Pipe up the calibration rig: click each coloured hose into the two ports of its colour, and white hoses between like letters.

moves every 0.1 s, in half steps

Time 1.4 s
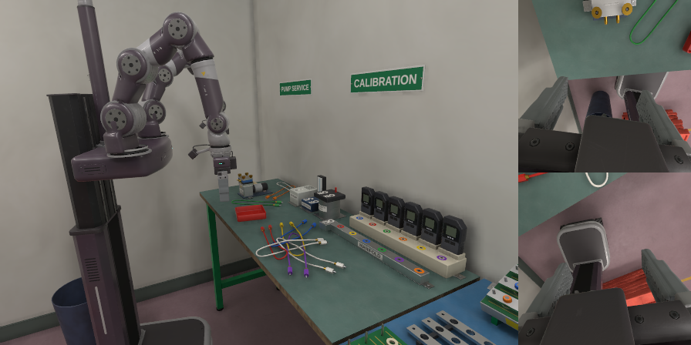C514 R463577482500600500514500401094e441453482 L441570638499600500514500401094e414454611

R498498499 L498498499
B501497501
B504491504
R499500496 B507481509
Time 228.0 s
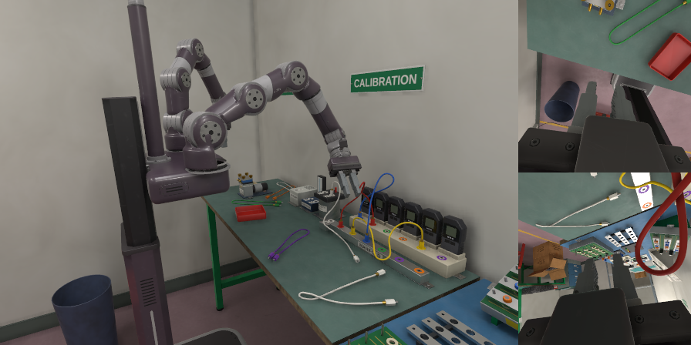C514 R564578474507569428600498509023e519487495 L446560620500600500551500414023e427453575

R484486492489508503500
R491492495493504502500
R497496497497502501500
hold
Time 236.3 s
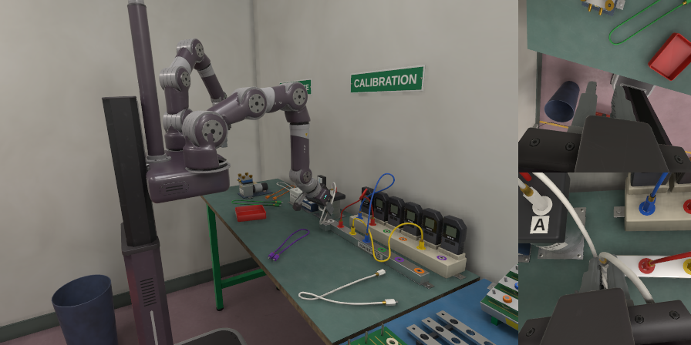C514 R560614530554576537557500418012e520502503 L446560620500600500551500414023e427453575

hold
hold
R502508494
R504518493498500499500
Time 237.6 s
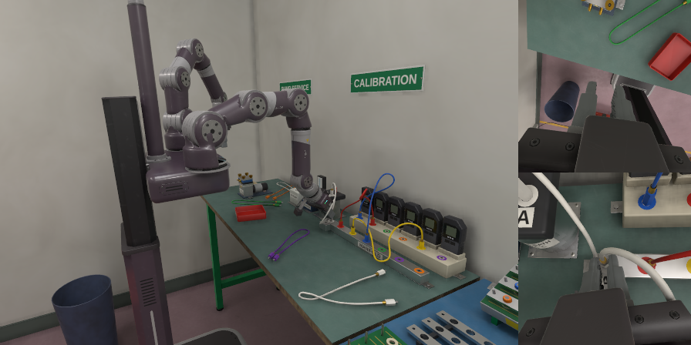C514 R561619529554576536557499418012e521507503 L446560620500600500551500414023e427453575

R495512496499500502500
R496518494498500506500
R496522494
R496524494496500505500
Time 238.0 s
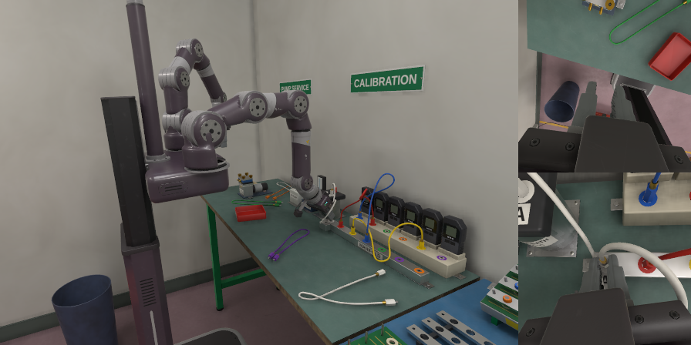C514 R561620529553576537557500418012e521508503 L446560620500600500551500414023e427453575

R496530494
R494532494496500507500
hold
hold
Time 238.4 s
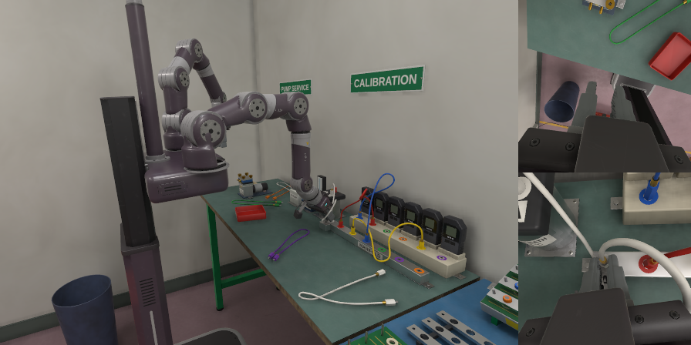C514 R561621529554576537557500418012e522509503 L445560620500600500551500414023e427453575

R496518494496500505500
R497510497497500503500
R499504497498500499500
R500498500501500498500
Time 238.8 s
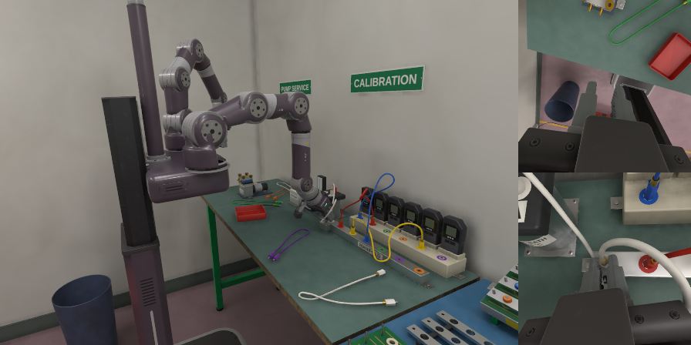C514 R561621529554576536556500417012e521509503 L446560620500600500551500414023e427453575

hold
hold
hold
hold
R500498500501500498511
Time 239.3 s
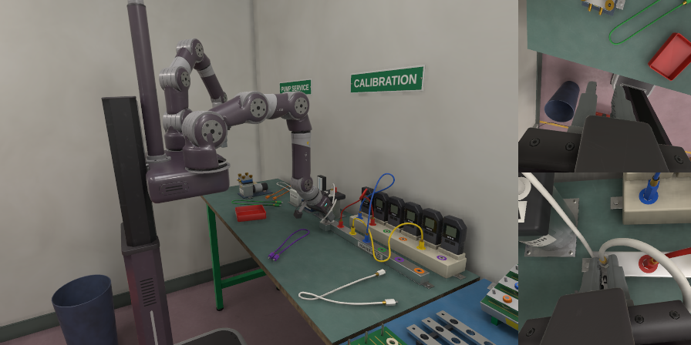C514 R561621529553576536556500417012e521509503 L446560620500600500551500414023e427453575

hold
hold
R499500497
hold
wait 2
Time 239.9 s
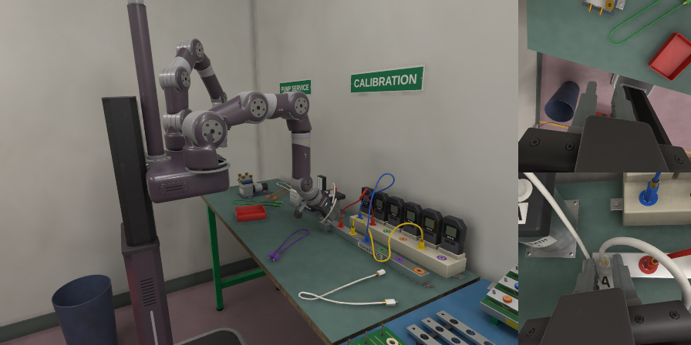C514 R561621530554576537556500417023e521509503 L446560620500600500551500414023e427453575

Re486504491 Le500498500
Re479506487 Le502498501
Re477506486 Le502498501
Re479506487 Le501496503
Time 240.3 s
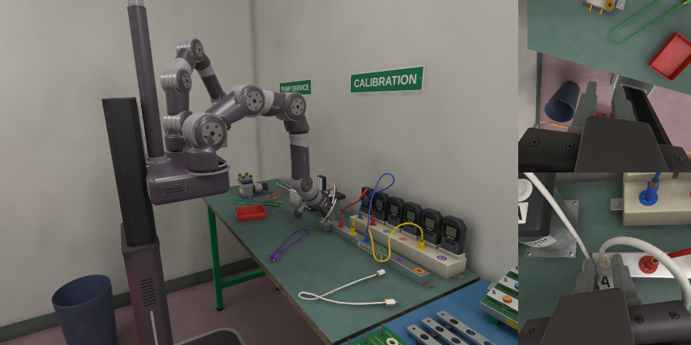C514 R561621529554576537556500417023e518510501 L446560620500600500551500414023e427453575

Re477506486 Le501496503
Re475508486 Le501496503
hold
hold
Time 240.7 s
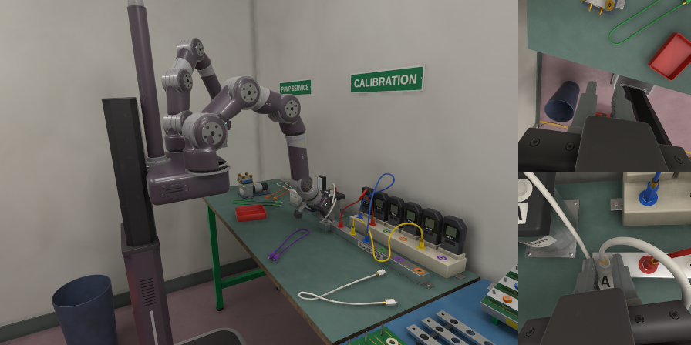C514 R561621529554576537556500417023e513511498 L446560620500600500551500414023e427452575

hold
hold
R492490493
R475470481
R461442472
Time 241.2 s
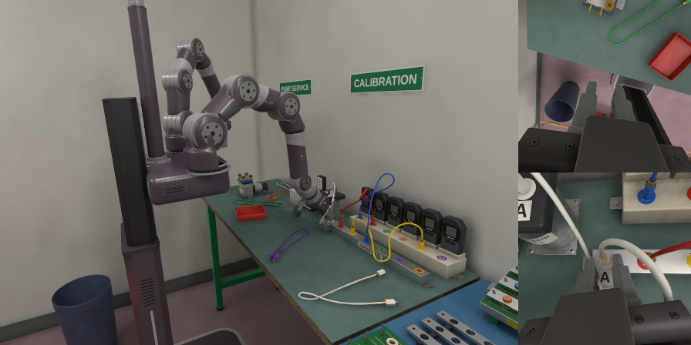C514 R558618528554576536556500417023e512507498 L446560620500600500551500414023e427452575

R456410469497498501500
R454396466489496509500
R452402465474490523500
R444426459463486534500
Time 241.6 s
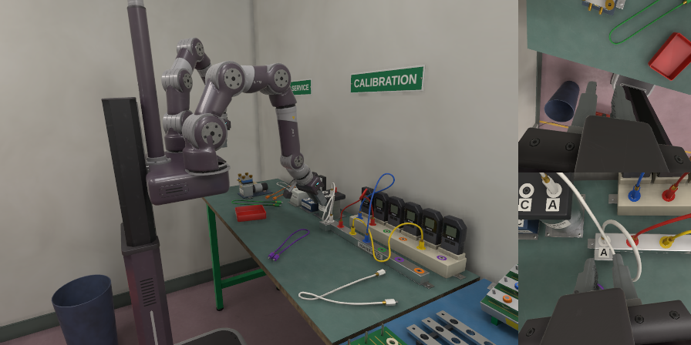C514 R548599521547583531560496420023e504485493 L446560620500600500551500414023e427452575

R431466446457484541500
R428502436453484541500
R427522434452482543500e494504504 Le497506495
R422542428446480548500
